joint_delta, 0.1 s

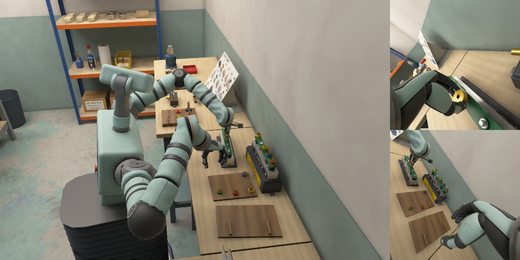R joints 94 114 -38 136 140 -95 74, 348 -273 335, 0 0 -100, 98 17 0, 42, tips 13 12 105, 18 66 105, 3 67 105. L joints 116 44 -110 89 117 -105 166, 579 177 109, 0 0 -100, -41 -91 0, 22, tips 13 -22 104, 18 -57 105, 3 -56 105. Torso joints 197. Base. Camera 76 -1029 1002, 22 80 -55, 96 -27 -1

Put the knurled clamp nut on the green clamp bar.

R500500500500500500500501t500499500i500500500m500500500 L498498501494499501496485t501490498i499507498m500503499 B500500500
